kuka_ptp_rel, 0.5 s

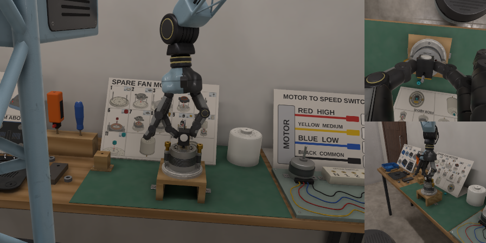R joints 60 72 50 113 -84 59 -52, 553 -230 979, -17 -12 -98, -10 99 -11, 26, tips 0 -26 175, 30 102 174, 0 23 177, -30 95 177. Torso joints 796. Base. Camera -286 -278 1285, 95 6 -32, 9 -99 6

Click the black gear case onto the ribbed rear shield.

PTP_REL {A1 -0.21, A2 1.19, A3 -0.42, A4 -0.48, A5 -1.11, A6 -0.09, A7 0.51}
GRIP(11.2)
